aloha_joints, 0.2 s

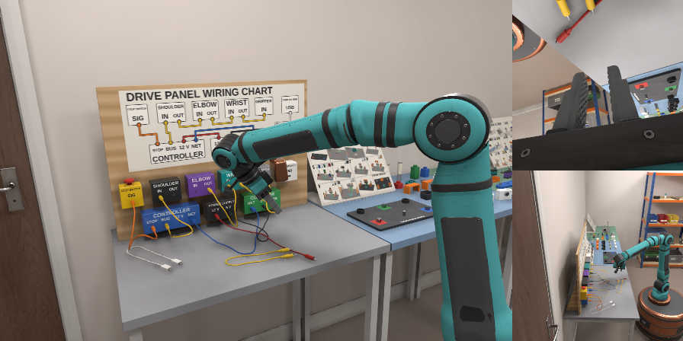R joints -42 5 99 -26 100 134, 533 302 153, 0 -58 -81, 100 -1 1, 22. Camera -416 562 517, 95 -20 -24, -22 -98 -4
[-0.740, 0.083, 1.736, -0.448, 1.750, 2.343, 0.20]

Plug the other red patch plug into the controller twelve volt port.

[-0.658, 0.050, 1.805, -0.288, 1.769, 2.614, 0.20]
